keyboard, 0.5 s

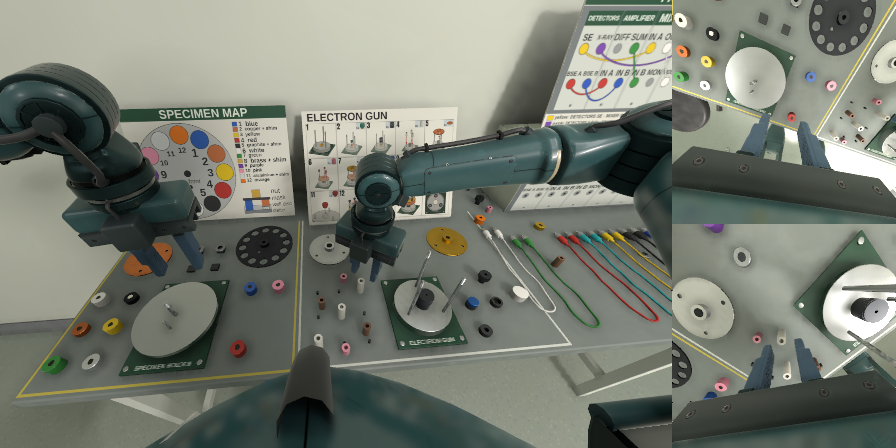R 58 388 286, 0 100 0, 86 0 -50, 30. L -228 273 214, 0 100 0, 97 0 23, 40. Base. Camera 465, 0 68 74, 100 0 0

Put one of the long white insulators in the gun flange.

R> a3 f5 w1 q1
